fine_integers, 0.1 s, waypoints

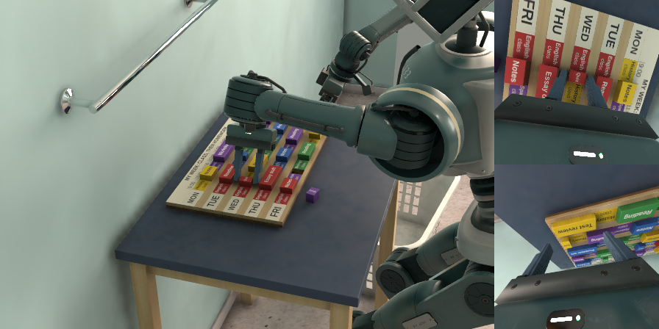R 434 -178 77, 40 10 -91, -22 98 1, 97. L 468 128 36, -9 40 -91, 97 22 0, 37. Base. Camera -343 1368 983, 47 -71 -52, -85 -53 -3
43378,-17806,7724,-3004,27052,728,9672,46759,12835,3553,-17351,-21800,-3748,3669,0,0,0

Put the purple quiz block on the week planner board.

43343,-17859,7769,-3077,27113,766,9672,46759,12835,4353,-17353,-21801,-3743,3669,3,-1,0
